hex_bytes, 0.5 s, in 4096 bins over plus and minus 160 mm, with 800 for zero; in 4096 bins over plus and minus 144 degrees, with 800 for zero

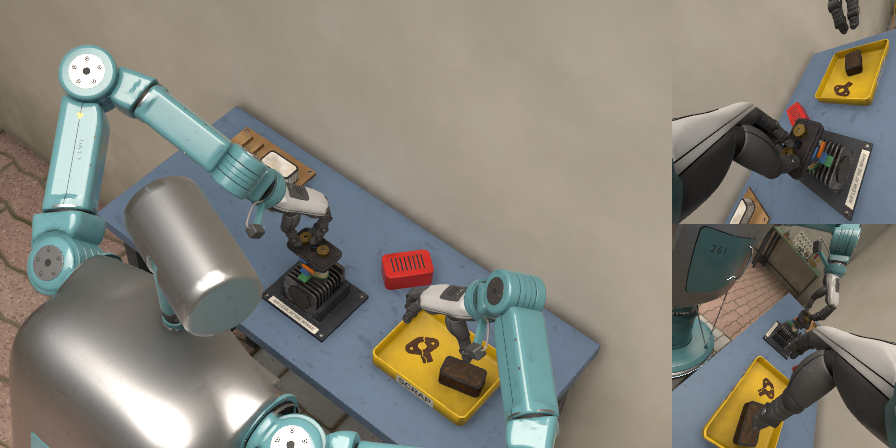R 178 1497 975, -1 100 0, -76 -1 65, 96, tips 15 -11 123, 21 104 124, 4 104 125. L -35 1516 1184, 0 100 1, -95 0 -33, 11, tips 16 -32 124, 22 -57 126, 4 -59 126. Base. Camera 1680, 1 78 63, 100 -1 0

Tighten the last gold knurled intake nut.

8008008008008008000008008008008008008008008008008018147F6800803A7EFFF7EC80780980080080080480F7F7800800800
